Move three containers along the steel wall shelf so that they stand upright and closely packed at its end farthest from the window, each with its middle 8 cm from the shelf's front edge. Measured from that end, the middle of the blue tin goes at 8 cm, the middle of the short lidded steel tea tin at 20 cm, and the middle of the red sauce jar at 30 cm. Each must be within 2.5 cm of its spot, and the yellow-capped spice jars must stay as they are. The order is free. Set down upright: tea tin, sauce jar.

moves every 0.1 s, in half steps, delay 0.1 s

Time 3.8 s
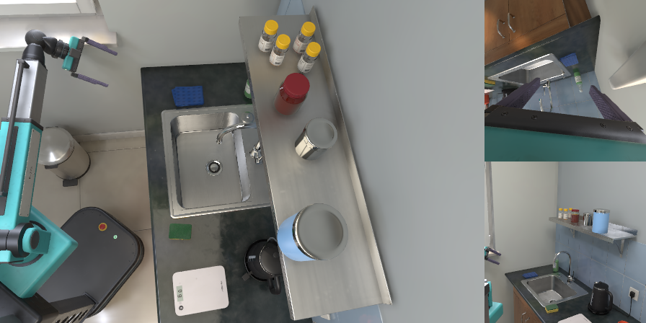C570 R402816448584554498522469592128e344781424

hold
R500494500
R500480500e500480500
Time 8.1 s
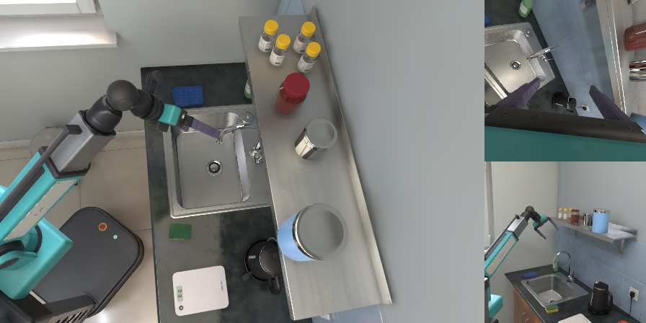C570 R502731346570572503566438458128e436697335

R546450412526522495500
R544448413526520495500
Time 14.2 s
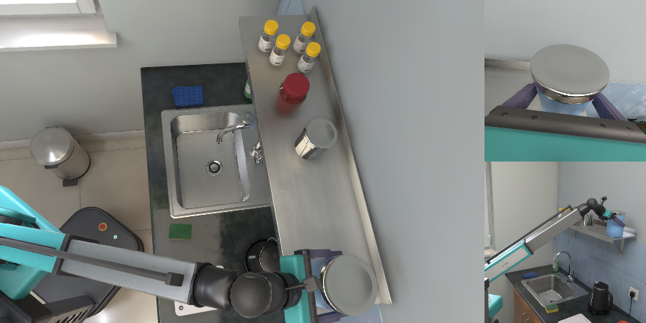C570 R585693242586551507507500400116e505671241

R500502500500500500512
hold
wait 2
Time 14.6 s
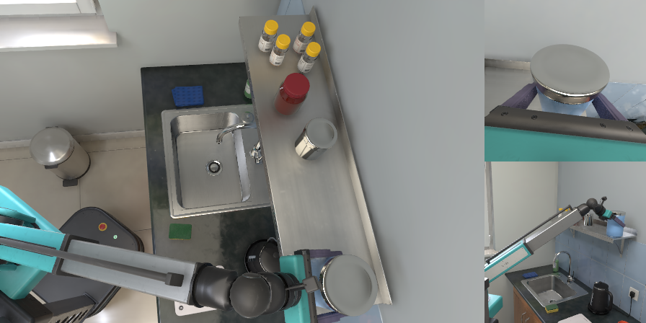C570 R585693242585551507507500400116e505671241

hold
hold
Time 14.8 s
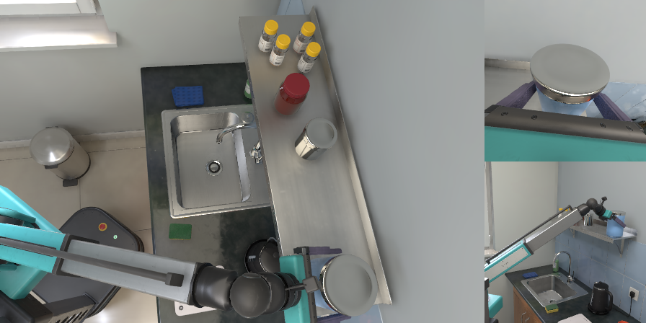C570 R585694242585552507507500400128e505672241

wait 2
R487498500
R472498499
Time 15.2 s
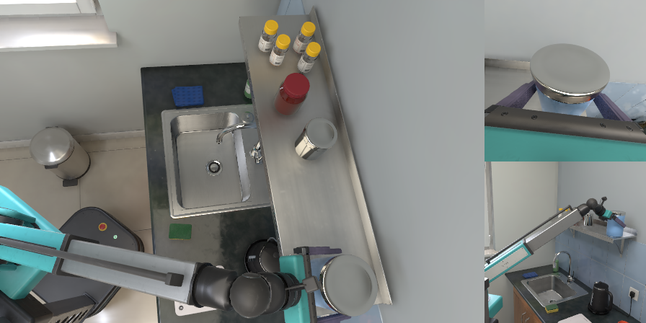C570 R585694242585551507507500400128e505672241

R453496497
R435496497
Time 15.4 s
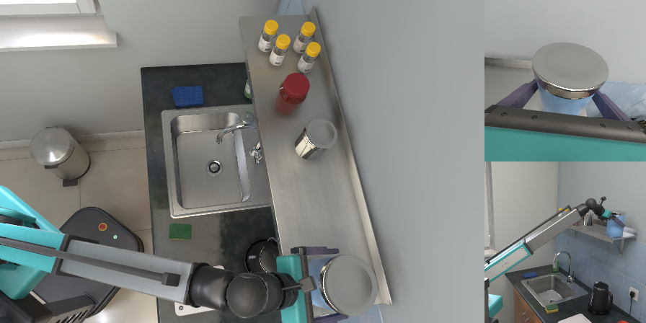C570 R582693242585551507507500400128e502672241

R415496500
R403496508
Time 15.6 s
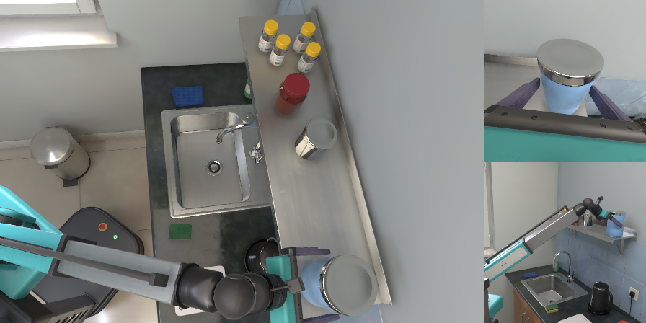C570 R576693242586551506507500400128e496672241

R404496529499500503500
R417498552
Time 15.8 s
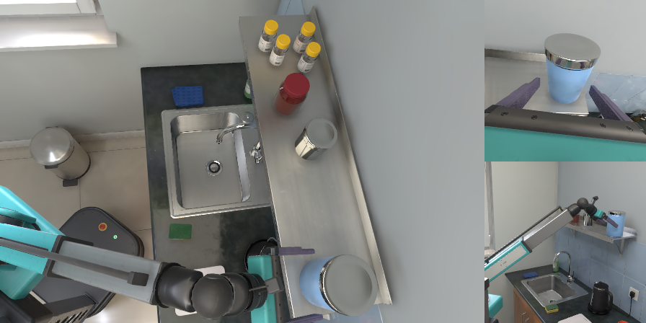C570 R565693242586551507507500400128e486672241

R442502577
R465504595
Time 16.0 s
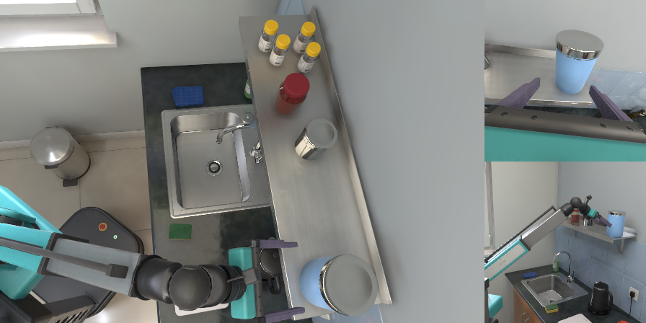C570 R556692247585552506507500400128e477672246

R487504602499500504500
R501504606
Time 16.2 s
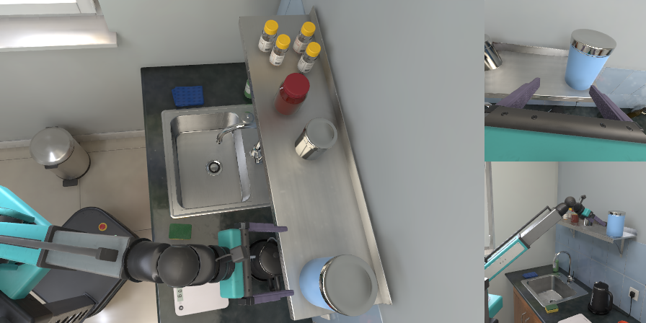C570 R552693257585552506507500400128e473673255

R507504606
R507506606501498502500
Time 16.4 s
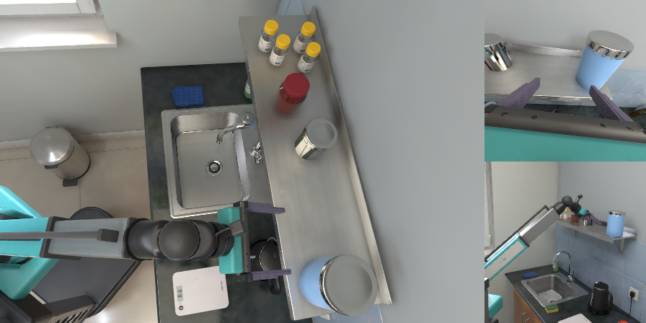C570 R551693268584553506507500400128e473672265

R507506606501498504500
R505506606
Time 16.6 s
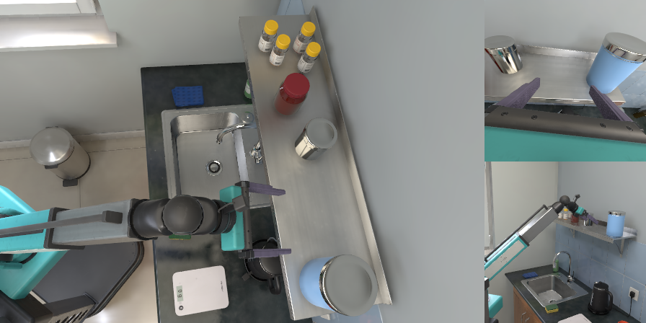C570 R552694276584554506507500400128e474672274

R505504606499500503500
R505504606499500503500
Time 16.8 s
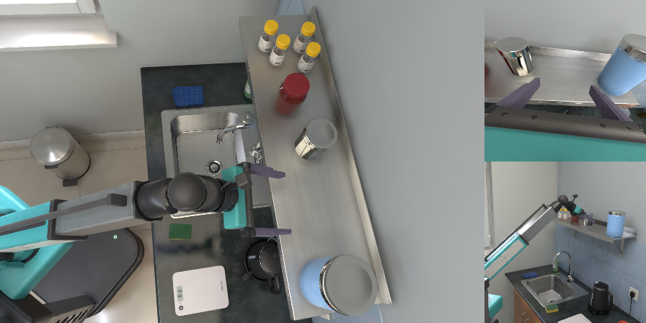C570 R553694290583555506507500400128e475672284

R507506606
R507506606501498502500
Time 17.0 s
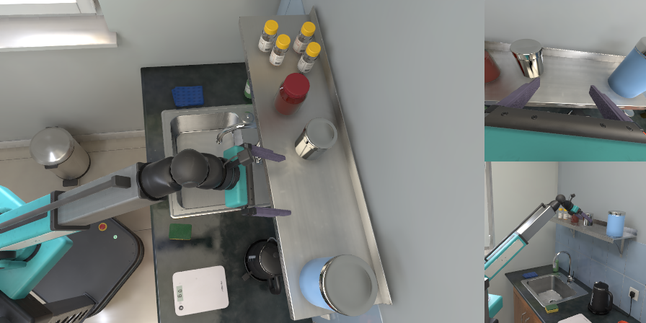C570 R553695299583556505507499400128e476672294

R508506601
R506504595501498502500
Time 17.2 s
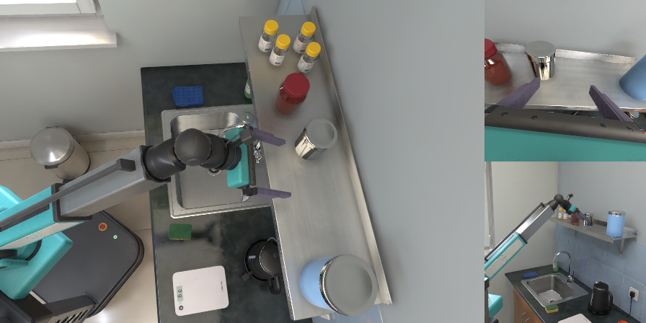C570 R554696313582556505507499400128e477672304

R504502577
R503502556501500502500
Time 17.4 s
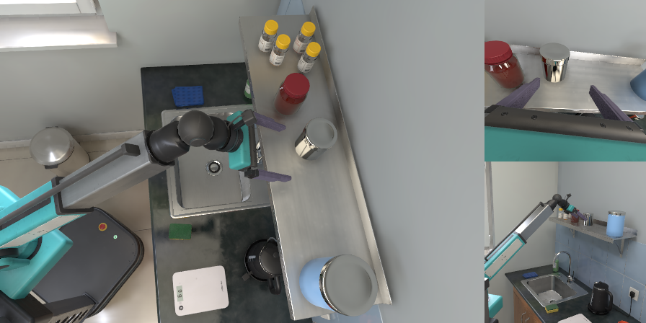C570 R554696323582557506507499400128e478672313

R502502529
hold
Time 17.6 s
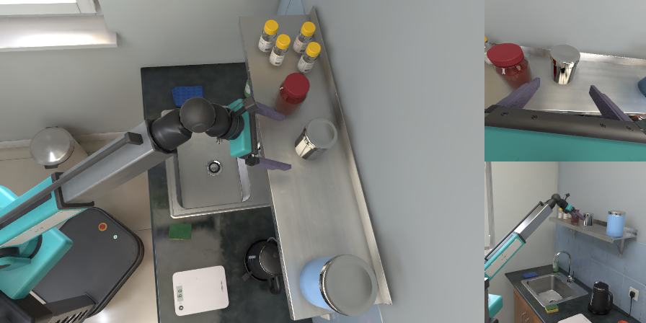C570 R554696330582557506507500400128e479672319

hold
hold
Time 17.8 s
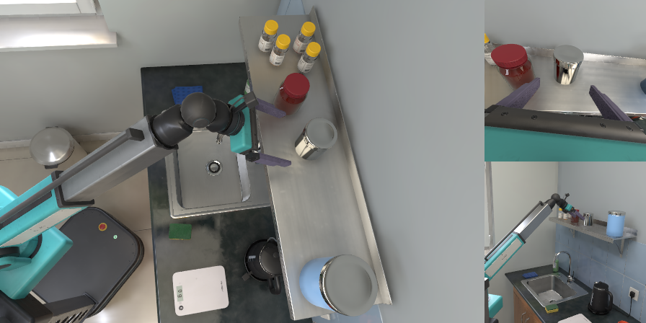C570 R555696331582558506507500400128e479671320

hold
R522504503500496500500
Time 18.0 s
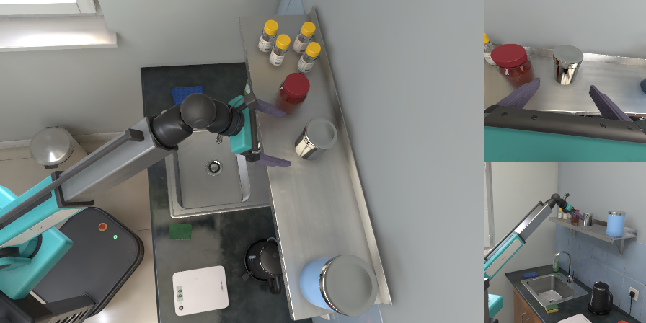C570 R554696331582558506507500400128e479672320

R544510504500492500500
R566518507500488500500
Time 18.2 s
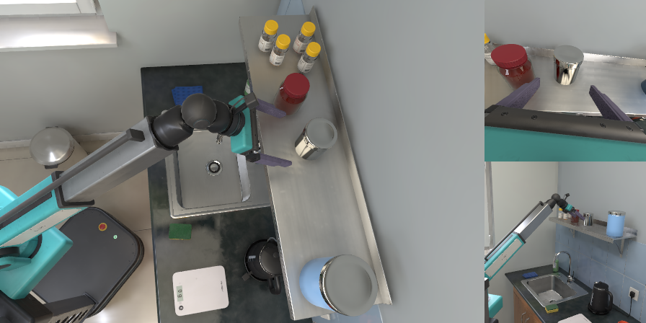C570 R556697331582557507508500400128e480672319

R577520509500486500500
R581520508
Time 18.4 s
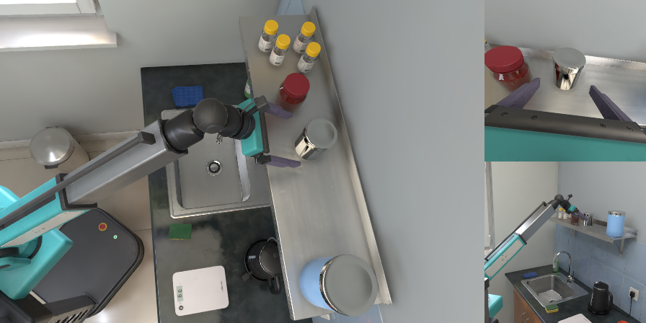C570 R563699332581558510513500401128e487673318

R576520505
R559516505
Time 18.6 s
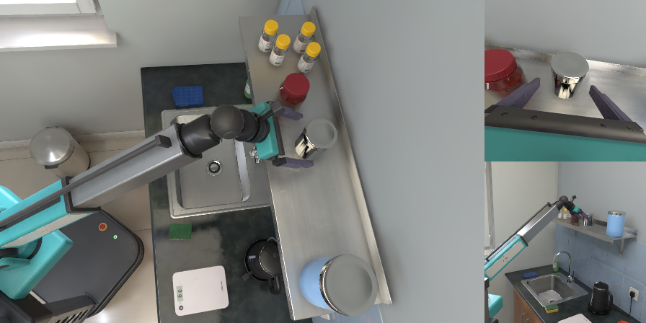C570 R571701332581558513516500401128e495674317

R539510503
R520504502
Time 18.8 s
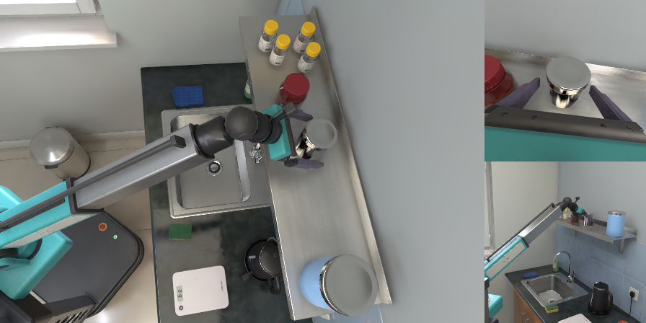C570 R578703333580558513516500401128e502676318

hold
hold
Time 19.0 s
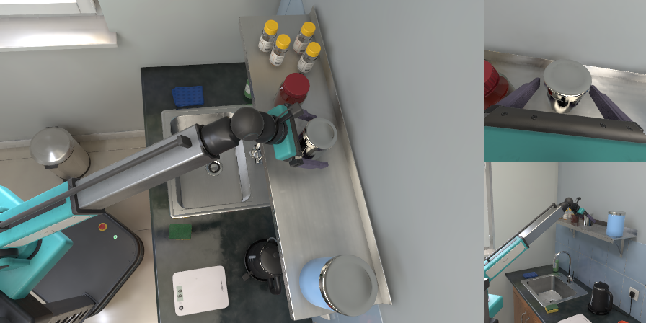C570 R581703333581558513516500401128e504676318

hold
R500500500500500500460
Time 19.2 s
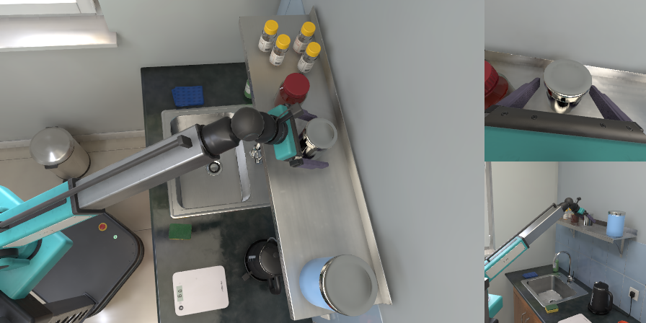C570 R581703333581558513516500401128e504677318

R500500500500500500460
R500500500500500500460
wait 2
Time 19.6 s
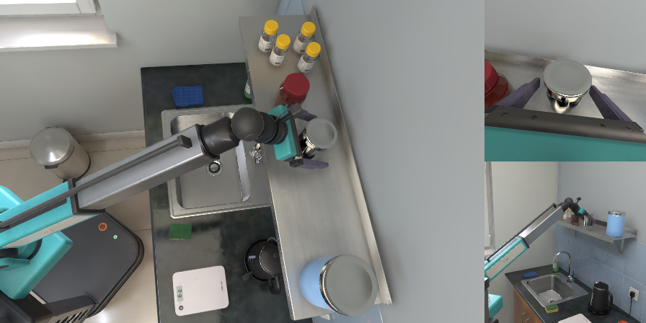C570 R581703333581558513516500401128e504677318

R500500500500500500460
R500500500500500500460
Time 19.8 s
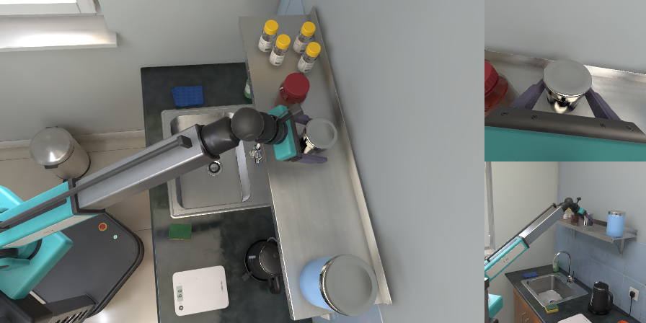C570 R581703333581558513516500401088e504677318

R500500500500500500490
R500494500500500500490
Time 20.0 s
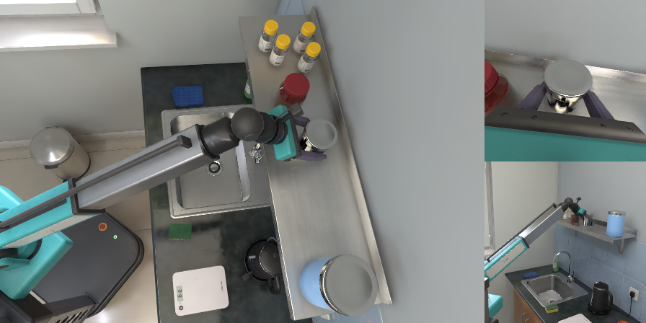C570 R581703333581557513516500401082e504677318

R500484500500500500490
R500474500
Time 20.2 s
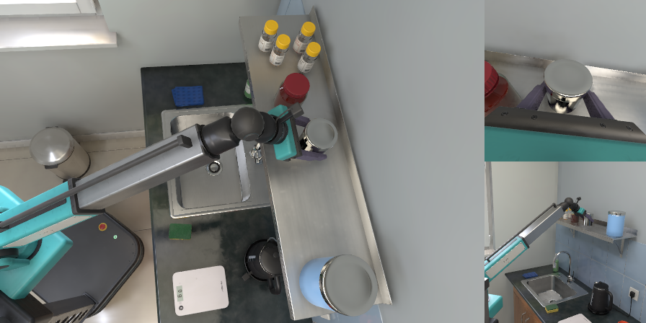C570 R581703333581558513516500401082e504676318

R498468501
R498472501
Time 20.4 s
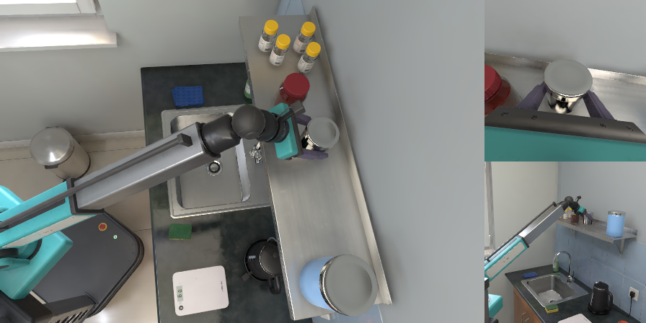C570 R581700333581558513516500401082e504674318

hold
hold
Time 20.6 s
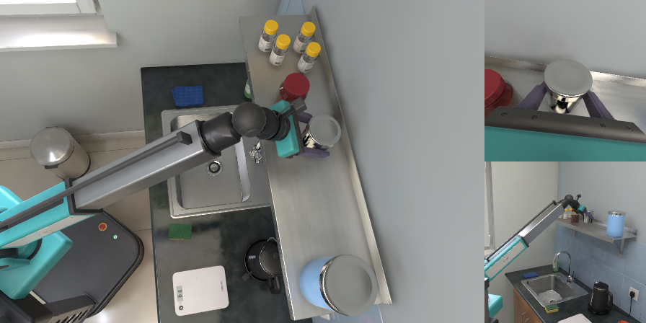C570 R581697333581558513516500401082e504671318

hold
hold
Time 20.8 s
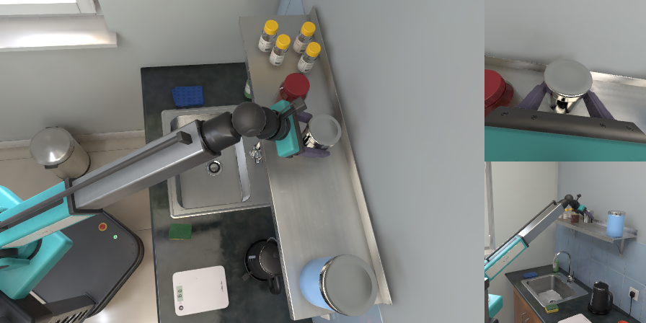C570 R581697333581558513516500401082e504671318

hold
R500498481
R499498460
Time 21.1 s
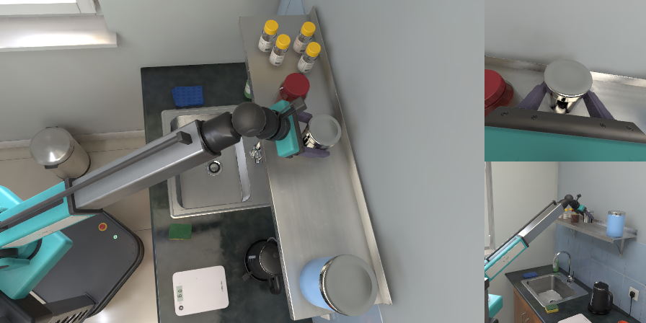C570 R581697333581558513516500401082e504671318

R497498437502502499500
R496500421
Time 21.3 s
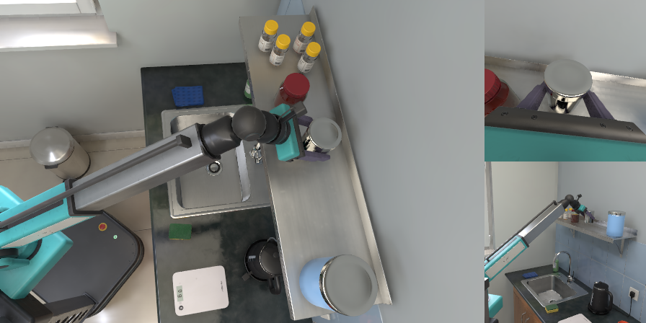C570 R581697331581557513516500401082e504671314

R496500408500504500500
R495500400498506501500
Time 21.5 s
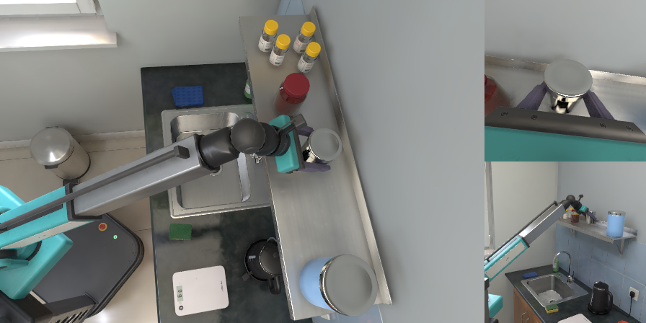C570 R580697321581557513515500401082e504671307

R494498398498506501500
R494498396500506500500
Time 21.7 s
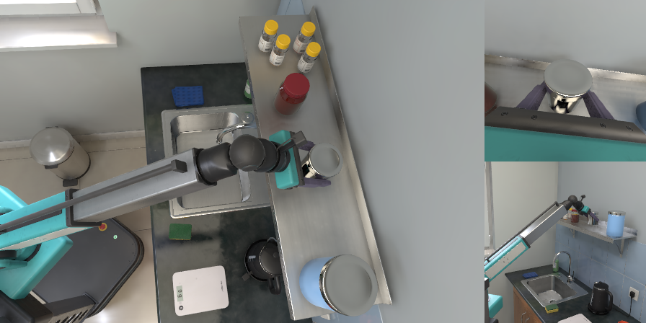C570 R580697311581557511514500401082e503671299

R494498398500506500500
R496500398500506500500
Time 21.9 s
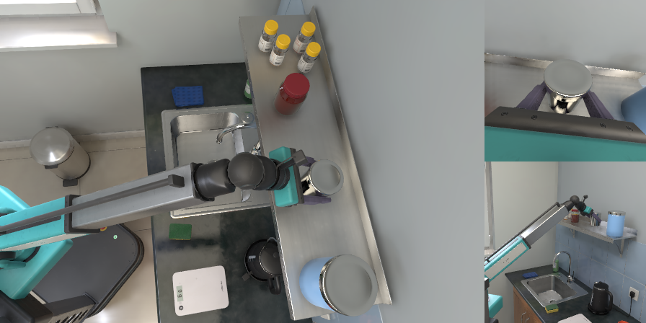C570 R579697300581557510512500401082e502671290

R495500400500506500500
R495502406
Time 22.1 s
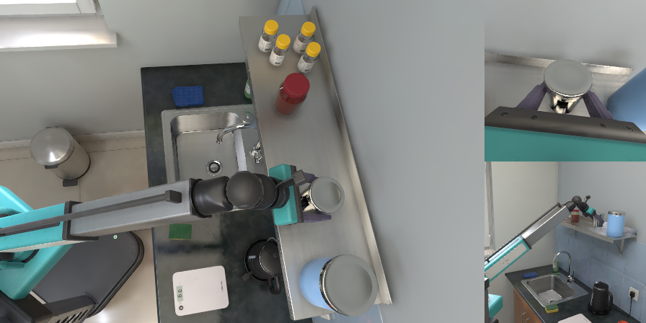C570 R579697289581557508510500400082e502672282

R495514430
R497526456
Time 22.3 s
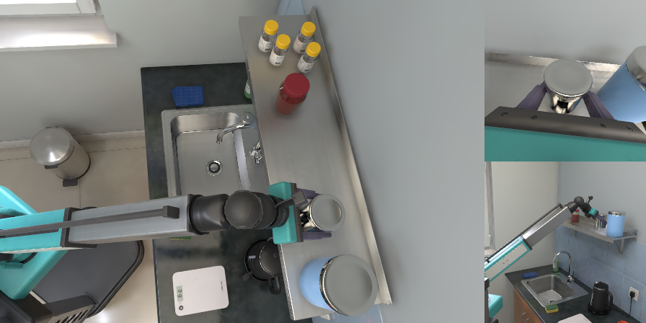C570 R579698279582557507508500400082e501672273

R500528481
R501524496
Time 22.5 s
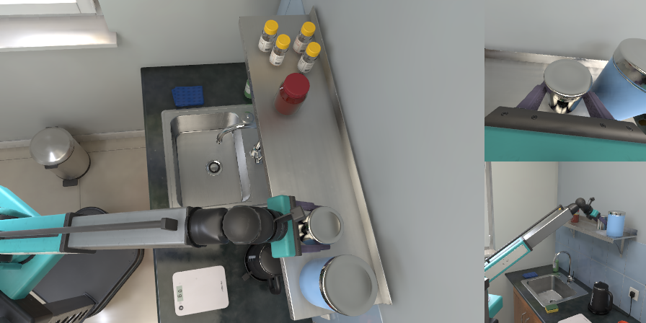C570 R578700273582557507508500400082e501674269

hold
R500504500
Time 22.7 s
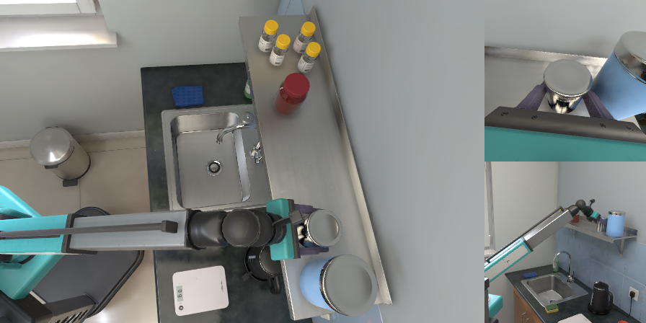C570 R578703273582557507508500400082e500677268

hold
hold
R500502500500500500511
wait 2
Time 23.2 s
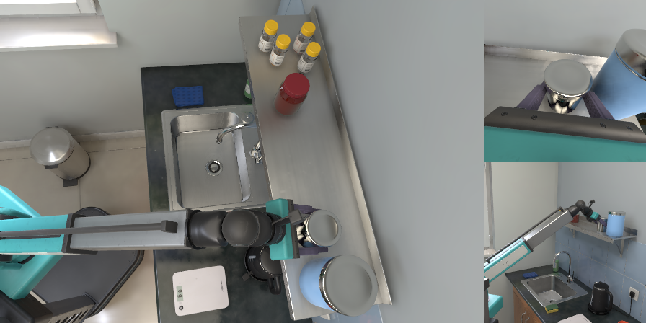C570 R578703273582557506508500400082e500677268

hold
hold
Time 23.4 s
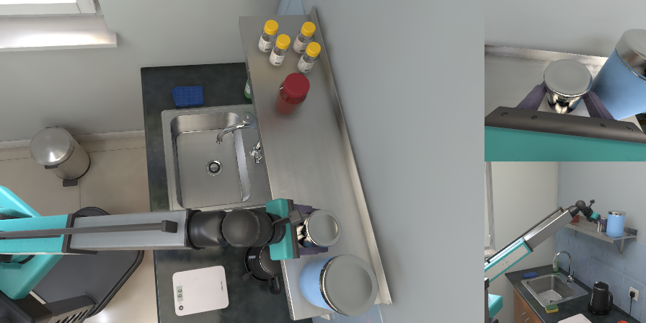C570 R578703273582557506508500400090e500677268

hold
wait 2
R487496500
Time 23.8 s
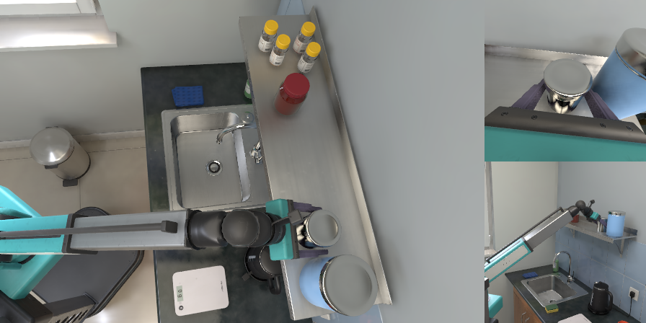C570 R578704273582557507508500400093e500678268

R470492498
R446486496
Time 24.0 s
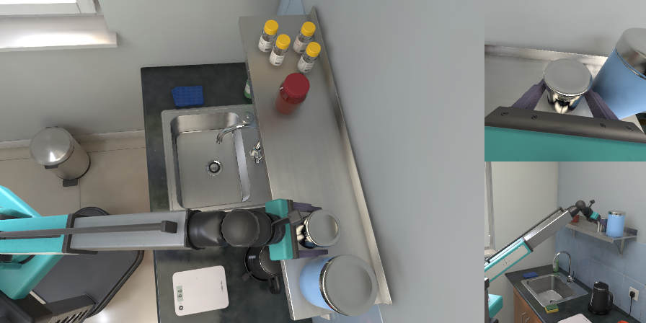C570 R577703273582557507508500400093e499677268

R430482499
R417478516
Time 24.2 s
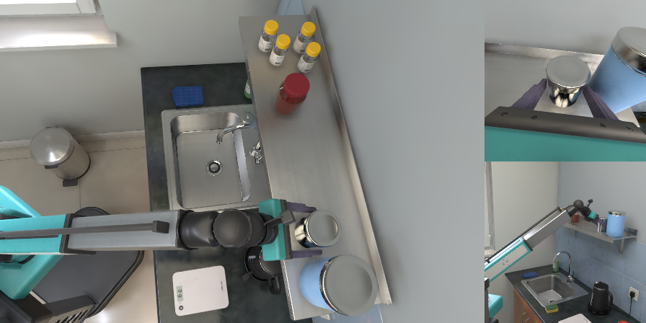C570 R572702272582557507508500400093e495677268

R415480542
R432484572
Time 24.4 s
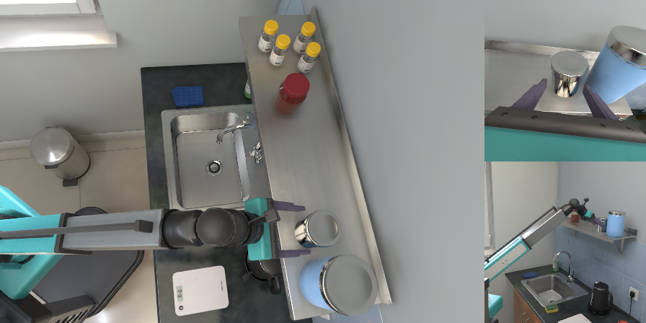C570 R563700273582557507508500400093e486675269

R455490596
R467492607
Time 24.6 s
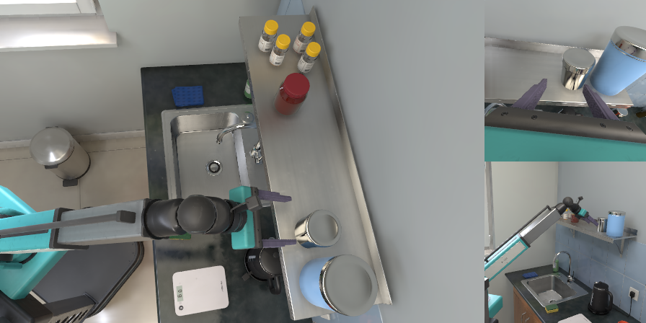C570 R555698280582557506508500400093e479674275

R469494610
R466494609
